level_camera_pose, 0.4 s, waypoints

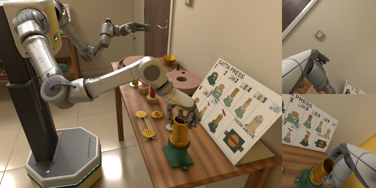R 144 472 578, 3 100 1, 97 -3 -24, 49, tips 13 17 134, 26 83 135, 7 83 135, -11 47 60. L 1 317 1218, 68 14 -72, -73 28 -63, 104, tips 9 10 133, 25 -112 135, 6 -113 135, -11 -113 131. Base. Camera 646, 0 52 85, 100 0 0
R536618394503600501597497476049t500500500i500500500m500500500r500500500 L500579555568514428427528437104t500500500i500500500m500500500r500500500 B500500500

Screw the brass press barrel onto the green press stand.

R536618395502600499554498416034t501524495i499487498m500489497r500498500
